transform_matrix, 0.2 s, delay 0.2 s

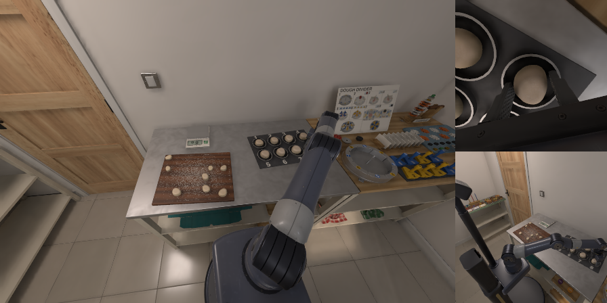R 567 -490 23, 5 -6 -100, -70 -72 1, 56. Base. Head -10 48. Camera 19 138 707, 66 -12 -74, -18 -98 0
matrix: 0.716 -0.696 0.054 0.567 -0.693 -0.718 -0.062 -0.490 0.082 0.007 -0.997 0.023; gripper: 0.056
base: 0.000 0.000 0.000
head: -0.176 0.839

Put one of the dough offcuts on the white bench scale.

matrix: 0.716 -0.696 0.061 0.566 -0.693 -0.718 -0.062 -0.487 0.088 0.002 -0.996 0.050; gripper: 0.040
